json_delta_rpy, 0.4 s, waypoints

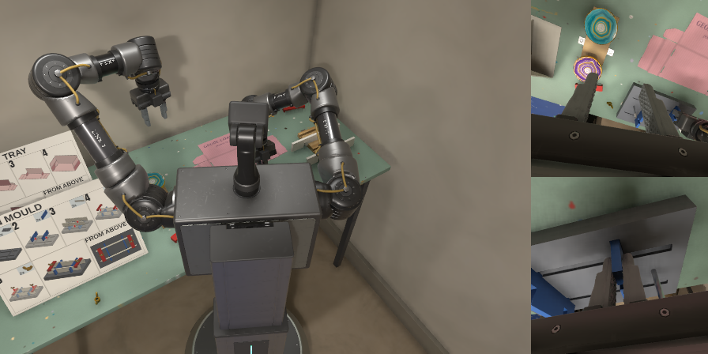R 423 -89 57, -31 -16 -94, 45 -89 0, 9. L 430 271 341, 0 0 -100, 59 -81 0, 50. Base. Camera -596 39 1197, 66 -9 -75, -9 -100 3

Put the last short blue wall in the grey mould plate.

{"right": {"position": {"x": 0.1, "y": 0.2, "z": -3.3}, "grip": 0.28}, "left": {"position": {"x": 0.2, "y": -0.6, "z": -0.1}, "rotation": {"roll": -0.2, "pitch": -0.3, "yaw": -0.8}}, "base": {"forward": -0.4, "left": 0.0, "turn_left": -0.1}}
